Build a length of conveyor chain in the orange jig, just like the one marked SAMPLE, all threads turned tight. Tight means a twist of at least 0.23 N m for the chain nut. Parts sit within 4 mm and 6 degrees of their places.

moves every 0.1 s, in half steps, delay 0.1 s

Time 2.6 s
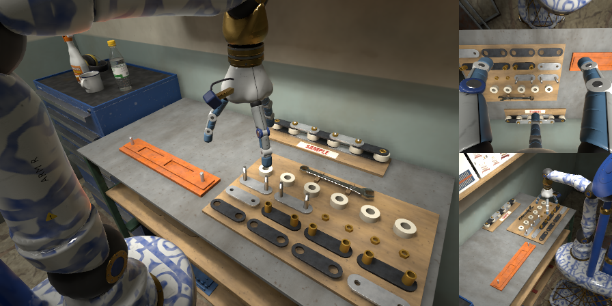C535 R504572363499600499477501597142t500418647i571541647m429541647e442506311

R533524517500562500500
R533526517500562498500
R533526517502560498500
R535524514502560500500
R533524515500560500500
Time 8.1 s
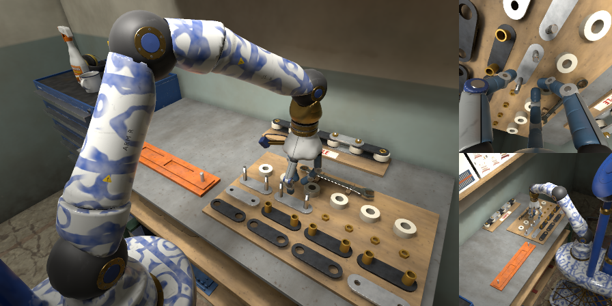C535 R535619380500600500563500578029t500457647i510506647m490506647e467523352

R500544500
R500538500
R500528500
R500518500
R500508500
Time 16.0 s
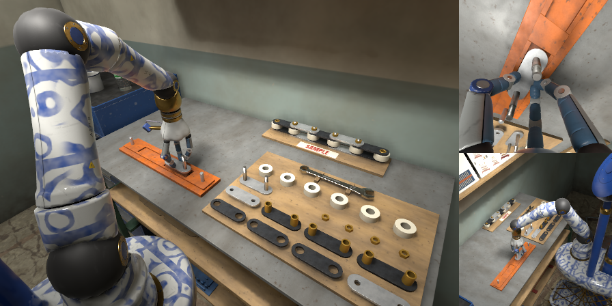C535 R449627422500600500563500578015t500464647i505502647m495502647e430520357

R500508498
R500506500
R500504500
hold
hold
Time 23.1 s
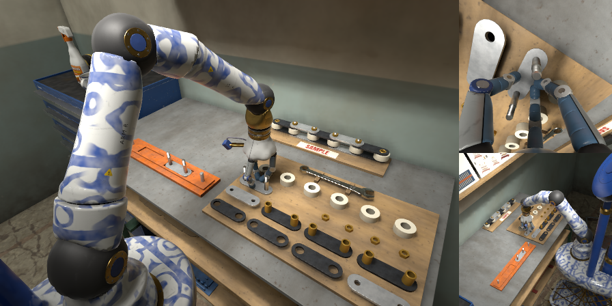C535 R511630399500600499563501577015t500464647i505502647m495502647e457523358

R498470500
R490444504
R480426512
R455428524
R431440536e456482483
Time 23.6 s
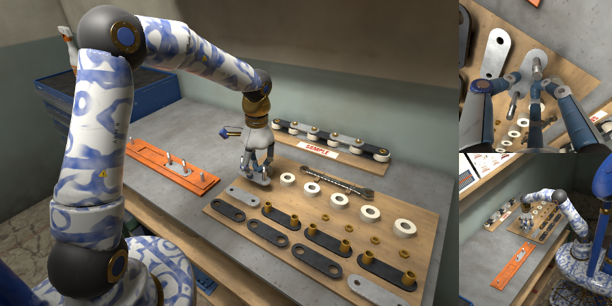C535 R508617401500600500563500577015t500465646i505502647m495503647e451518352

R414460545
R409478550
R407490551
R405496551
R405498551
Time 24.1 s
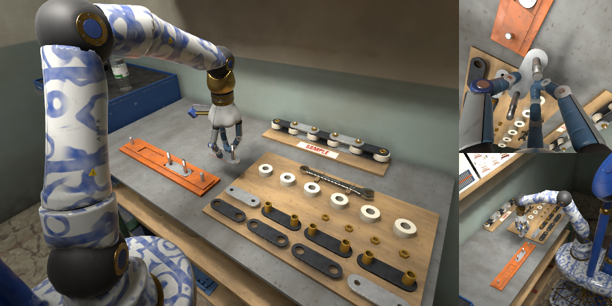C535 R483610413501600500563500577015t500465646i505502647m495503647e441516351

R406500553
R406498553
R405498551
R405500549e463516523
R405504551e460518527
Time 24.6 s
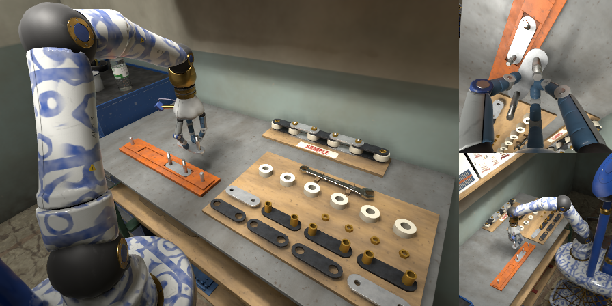C535 R457610427501600499563500577015t500465646i505502647m495503647e431519356

R405508551e465522530
R407512551e467526530
R407520551e465532534
R411528548e466536536
R428540539e469538534
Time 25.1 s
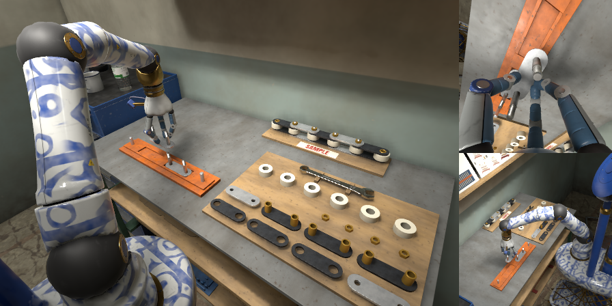C535 R430614441501600499563500577015t500465646i505502647m495503647e421527365

R448548529
R471542517
R489532506
R498516500
hold
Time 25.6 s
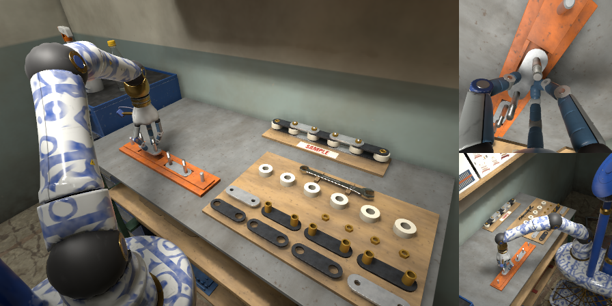C535 R420625446500600499564500577015t500465646i505502647m495503647e417534370

hold
hold
hold
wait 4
R500508498
R499518496
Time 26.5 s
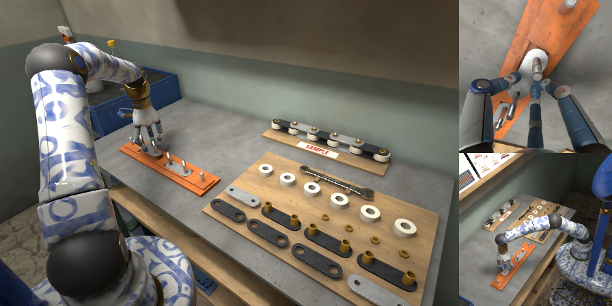C535 R420625446500600500563500577015t500465646i505502647m495503647e418533370

R499516496
R500508498
R500504500
R500506500
hold
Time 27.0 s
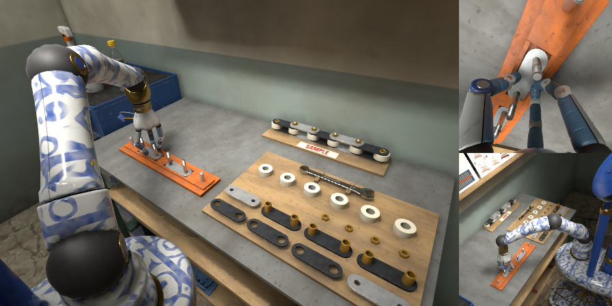C535 R420628446500600500563500577015t500464646i505502647m495502647e417534371

R500506498500500500500
hold
hold
hold
R500500498
R500496498
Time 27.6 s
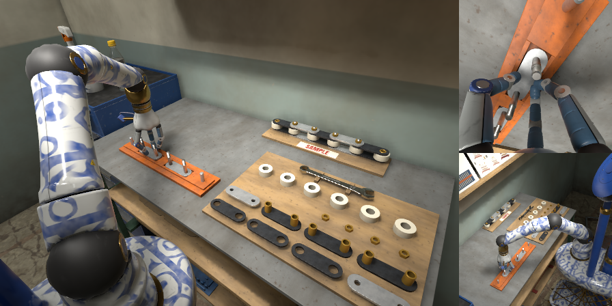C535 R420628446500600500563500577015t500464646i505502647m495502647e417534370

R500494498
hold
R500498500
R500500500
R500502500
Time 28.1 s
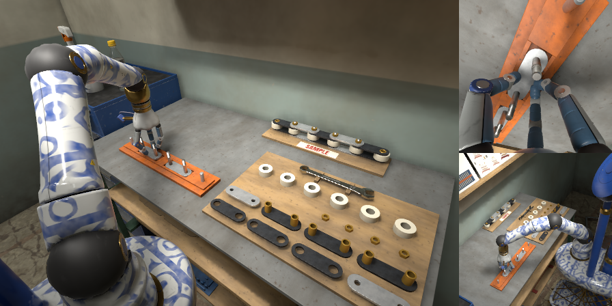C535 R420628446500600500563500577015t500464646i505502647m495502647e417534370

R500504500
R500504500
R500504500
hold
hold
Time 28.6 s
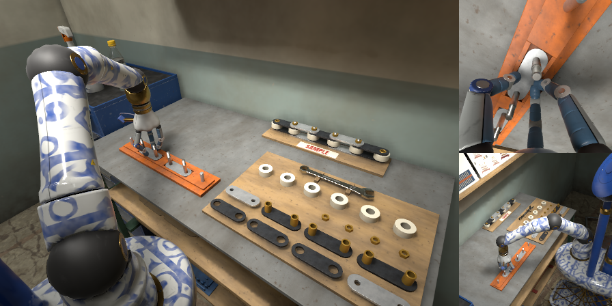C535 R420629446500600500563500577015t500464646i505502647m495502647e417534371

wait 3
R500502498t500488500i498499497m501500497
Rt500482499i506504500m495504500
Rt500480499i505504500m495504500
R500500500t500490500
Rt500504501i504503501m497502501
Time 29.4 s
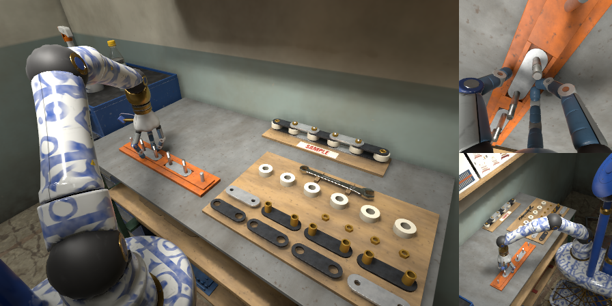C535 R420630446500600500563500577033t500446646i509505646m491505646e417534371

Rt500510501i505504501m496503501
Ri505505501m496504501
Rt500505500i505505502m496504502
Ri503503502
Ri500500502m498501502
Ri498497501m500499501
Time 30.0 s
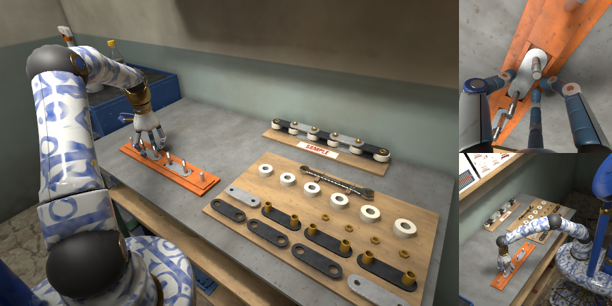C535 R420629446500600500563500577032t500457647i512508648m488508647e417534371

hold
R500500498
R502482498i498498498m503498498
R505458495i497498497m504498498
R520436484i499499499m502499499
R536428471i501501500
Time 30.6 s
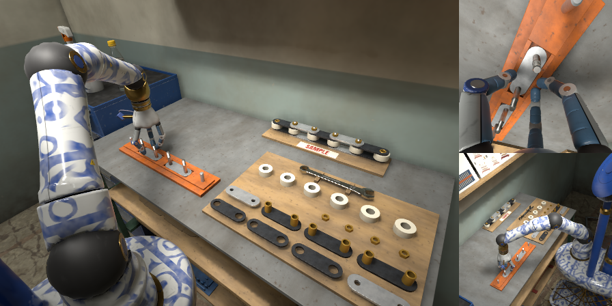C535 R421623445500600500563500577026t500457647i509505646m491505646e419530367

R557440456m499501500
R573460443
R580478435
R584492433498500500500
R584498433
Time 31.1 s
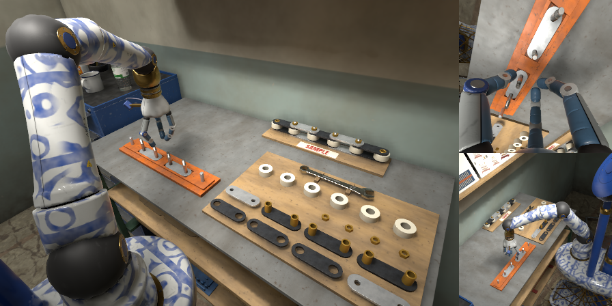C535 R439611431500600501563499578028t500457647i510506646m490506646e428518354

R584500433e526476461
R584500433e524480463
R584500433e526482465
R586500432e527484467
R586500432e525486471
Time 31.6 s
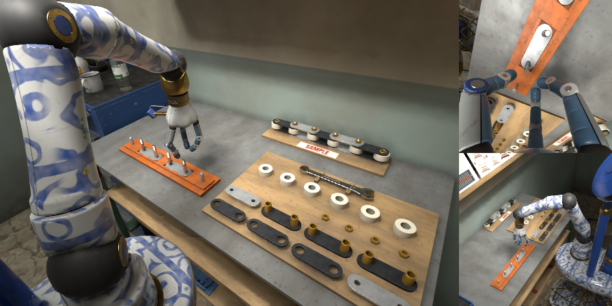C535 R462611413500600500563500578028t500457647i510506646m490506646e436512343

R584500433
R584500433
R584500433
R584500433
R582500435
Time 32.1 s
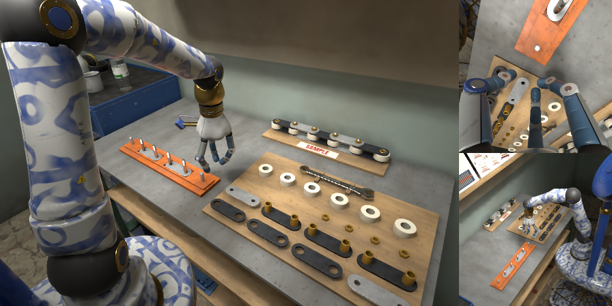C535 R486611394500600500563500578028t500457647i510506646m490506646e443510337

R584500435
R584500433
R584498433
R584498433
R584500435
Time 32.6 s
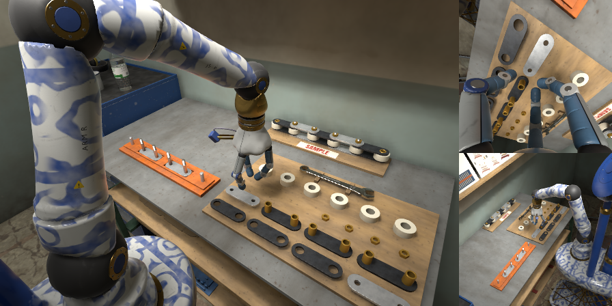C535 R510611376499600500563500578028t500457647i510506646m490506646e450511336

R584500433e533514517
R584498433500500498500
R582498435
R584500433
R584500433
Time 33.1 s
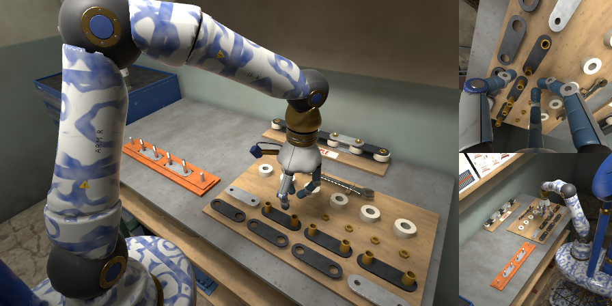C535 R533611358499600500563500578028t500457647i510506646m490506646e463516340

R582500433
R584500433
R584504435499498496500
R582510435
R580516437e570544494
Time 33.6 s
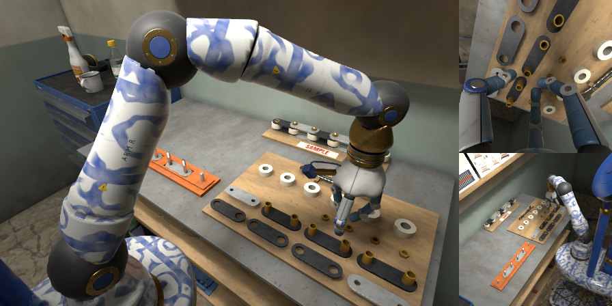C535 R557612340499600500562500578028t500457647i510506646m490506646e482525339

R570526445
R556536458498500498500
R534534474
R514530489
R504516499
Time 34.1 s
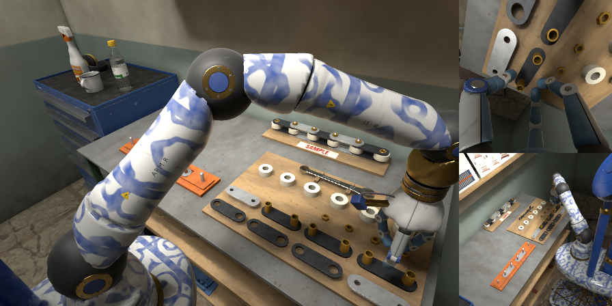C535 R572620328499600500562501578028t500457647i510506646m490506646e494534337

R500504500
hold
hold
hold
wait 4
R503512504500502500500
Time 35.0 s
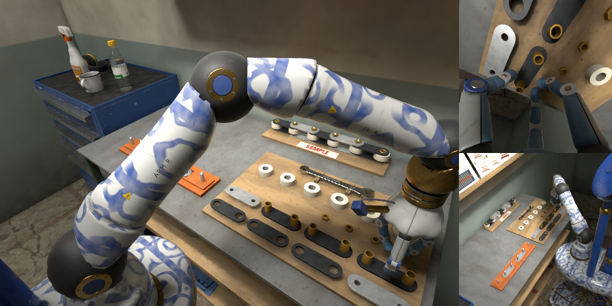C535 R572621328500600500562500578028t500457647i510506646m490506646e494534337

R505526507
R505534505
R502534502
R500528500
R500518500
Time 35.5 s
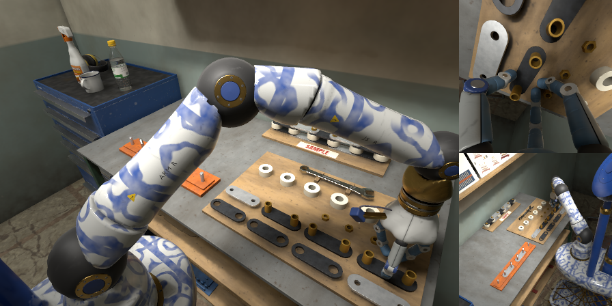C535 R573629329500600500563501578028t500457647i510506646m490506646e497538338

R500508500
hold
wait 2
Rt500505500i496498500m503498500
hold
Rt500505500m504498500
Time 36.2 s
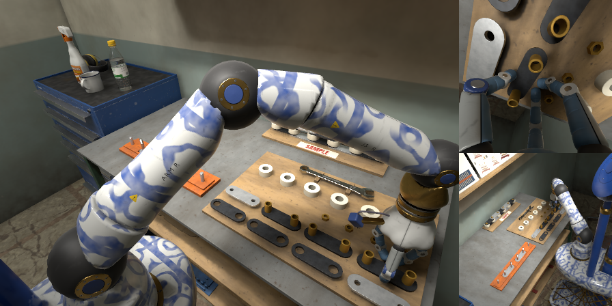C535 R573631329500600500563500578025t500458647i509505646m491506646e497538338

Rt500505500i496498500m504497500
Rt500505500i496498500m504497500
Rt500505500
Rt500501500i498499499m502499499
Rt500508498i489495493m511495493
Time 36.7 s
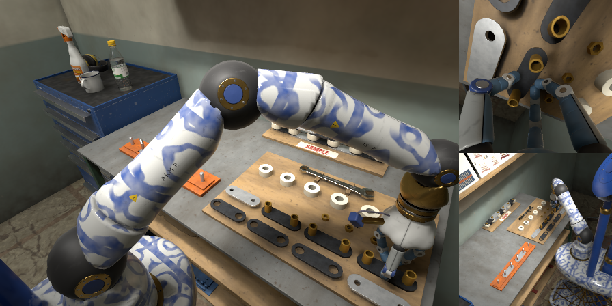C535 R572630329500600499563501578017t500464647i506503648m493503648e497538338

Rt500518494i478488483m522488483
Rt500528488i469483471m532483471
R500498502t500530487i467482468m533482468
R500488502i468482469
R498470500
R492448503
R484432511
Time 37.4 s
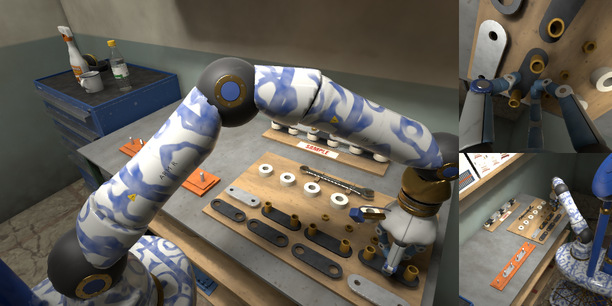C535 R572624330500600500563500578015t500465646i505503646m495503646e495535338

R464430527
R444438542
R428454553e430454518
R421474558500500502500e428458517
R419488561e431462510
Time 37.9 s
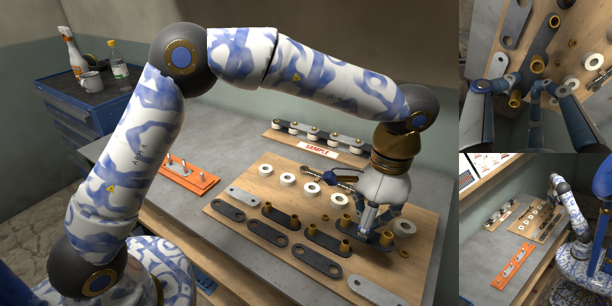C535 R556610342501600500563500578015t500465646i505503646m495503646e478523341

R418496563e434466505
R416500563500500502500e435470501
R416500563
R418500563
R418500563
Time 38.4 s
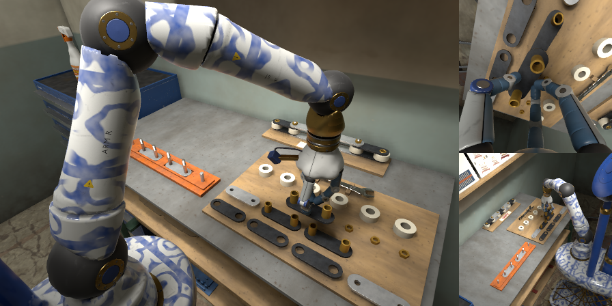C535 R533610358501600500563500578015t500465646i505503646m495503646e460514340

R418498563
R418498563
R420500563
R420500563
R418498563
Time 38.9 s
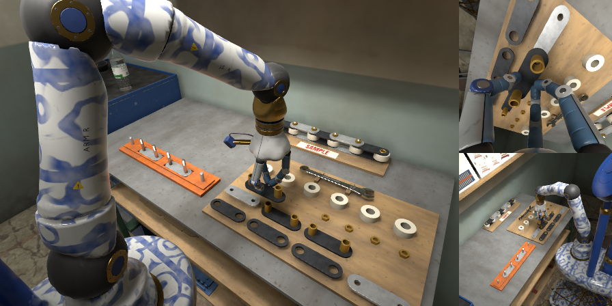C535 R510610376501600499563500578015t500465646i505503646m495503646e449510336

R418498563
R419498561500498502500
R418498563
R418498563
R420498563e474504517
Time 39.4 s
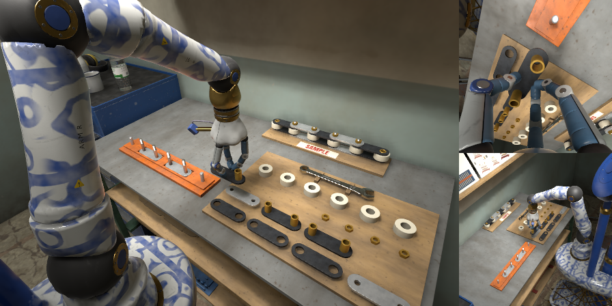C535 R487610393501600499562500578015t500465646i505503646m495503646e442509335

R420500563
R419500561
R428502553
R441506545
R461512531
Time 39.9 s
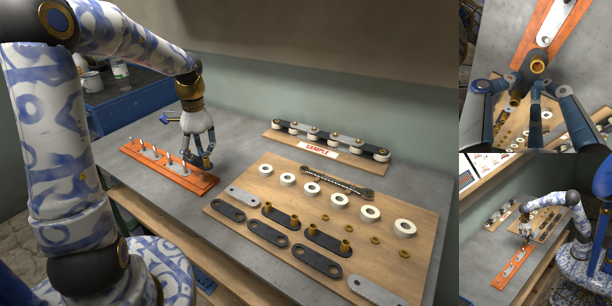C535 R466611408501600499562500578015t500465646i505503646m495503646e436511341

R478514516
R491508506
hold
hold
R502498500500500502500
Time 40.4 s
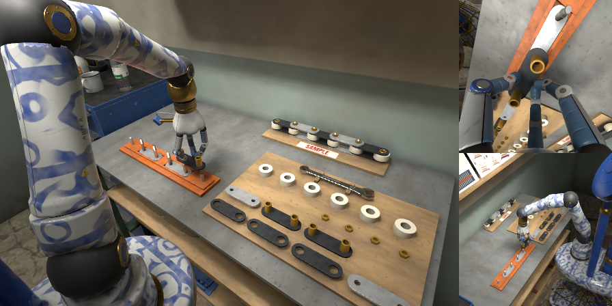C535 R463613410501600500562500578015t500465646i505503646m495503646e435512343

hold
hold
R500498500
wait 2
R500504502
R503510506
R503510504
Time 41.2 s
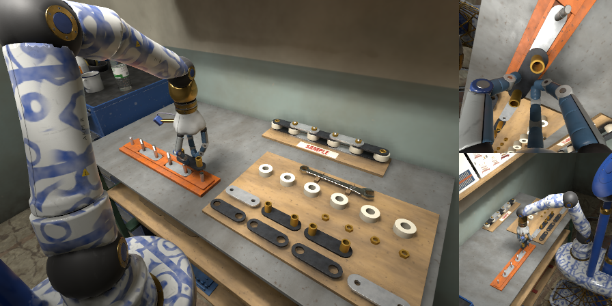C535 R464615411500600500562500578015t500465646i505503646m495503646e435513345

R500508500
R500506498
R500504500
hold
hold
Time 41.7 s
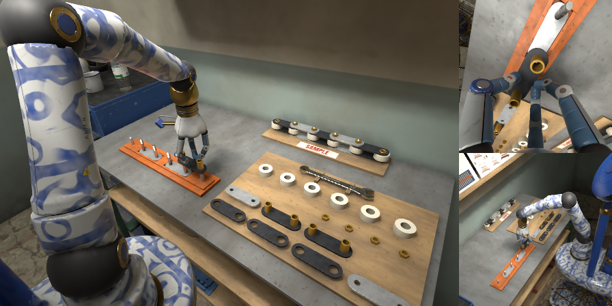C535 R464616411500600500562500578015t500465646i505503646m495503646e435513346

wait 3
R500508500
R500518500
R500526500
R500532500
R500534500
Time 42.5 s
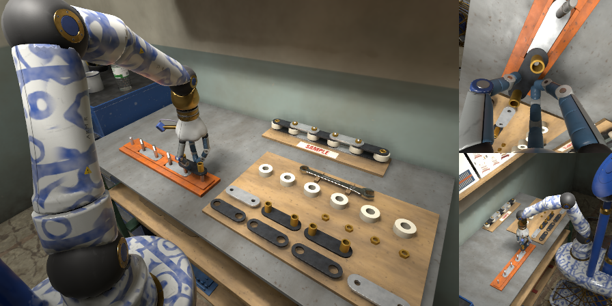C535 R464621411500600500562500578015t500465646i505503646m495503646e435515349

R500532500
R500524500502500500500
R500516502
R500506502
hold
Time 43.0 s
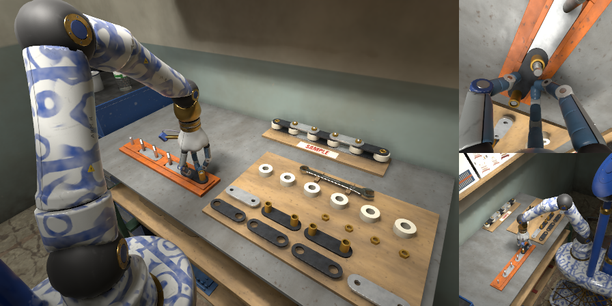C535 R464628411500600500562500578015t500465646i505503646m495503646e436516352

R500502500
hold
Rt500508497i483490486m517490486
Rt500485499i506503500m495503500
Rt500480499
Rt500478499
Rt500491500
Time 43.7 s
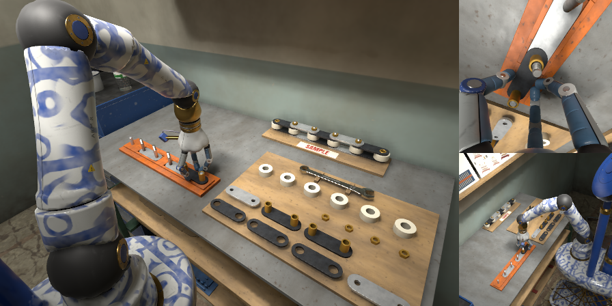C535 R464628411500600500562500578033t500447645i509505646m491505646e436516352

Rt500506501
Rt500512501
Rt500510501
Rt500506500
hold
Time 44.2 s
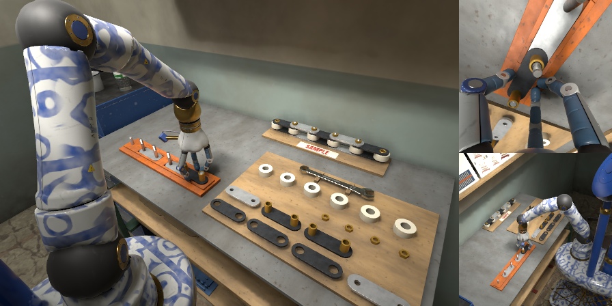C535 R464628411500600500562500578029t500456646i511506646m490506646e436516352

Rt500501500
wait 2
R500480500
R504456497
R520440484
R538434471
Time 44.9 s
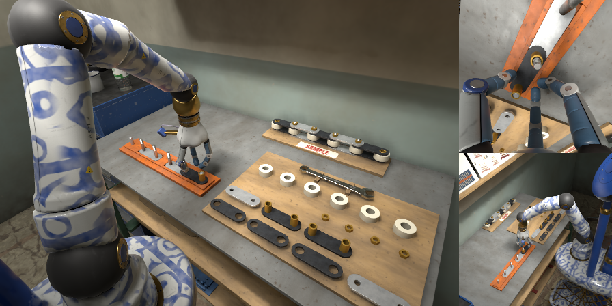C535 R465622410500600500562500578028t500456646i511506646m490506646e436515349

R557446456
R572464445
R581480439
R582492437
R582498437e515500493
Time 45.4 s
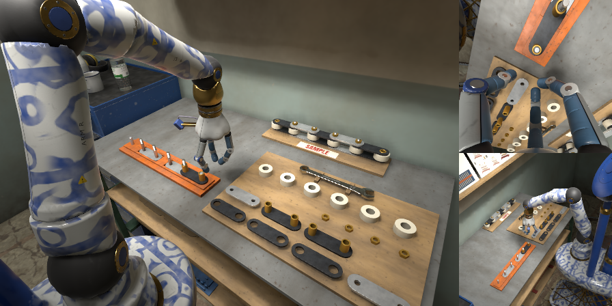C535 R485611395500600501562500578028t500457646i511506646m490506646e442510337

R583500439
R583500439
R584500437500502498500
R584500437
R582498437
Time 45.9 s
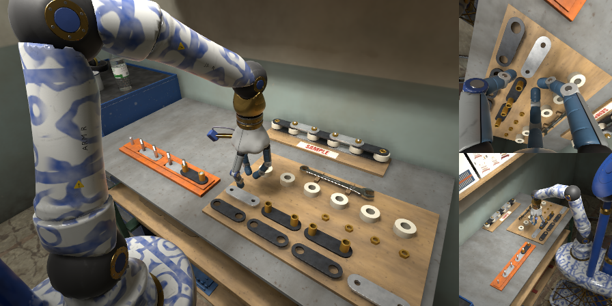C535 R506611380499600501563500578028t500457646i511506646m490506646e447511337

R583498439498500498500
R583500439
R582504437
R582506437500502498500
R582510437
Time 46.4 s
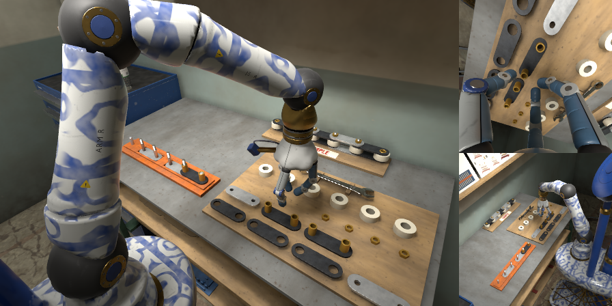C535 R532612361499600500563500577028t500457646i511506646m490506646e461515341

R581518439
R568528450
R552536463e545528514
R531534478
R513528492
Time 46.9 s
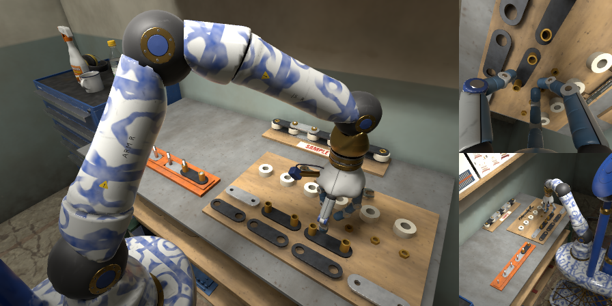C535 R548620349499600500563500577028t500457646i511506646m490506646e475523344

R504516497
hold
hold
hold
hold
hold
